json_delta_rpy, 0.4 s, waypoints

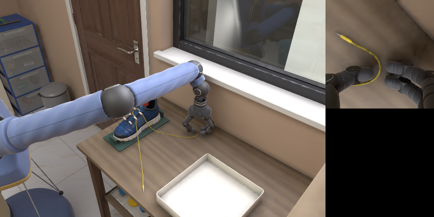R 986 -336 10, 1 1 -100, 85 -53 0, 19, tips 0 -22 158, 15 19 160, -15 20 160. Base. Camera 374 -1256 961, 33 74 -59, 91 -42 -2

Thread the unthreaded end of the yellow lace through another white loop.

{"arm": {"position": {"x": -0.1, "y": 0.2, "z": -9.4}, "rotation": {"roll": -0.2, "pitch": -0.3, "yaw": 0.3}, "grip": 0.13, "thumb": {"thumb_x": 0.0, "thumb_y": 0.1, "thumb_z": 0.0}, "index": {"index_x": 0.0, "index_y": 0.5, "index_z": -0.2}, "middle": {"middle_x": 0.0, "middle_y": 0.6, "middle_z": 0.6}}}
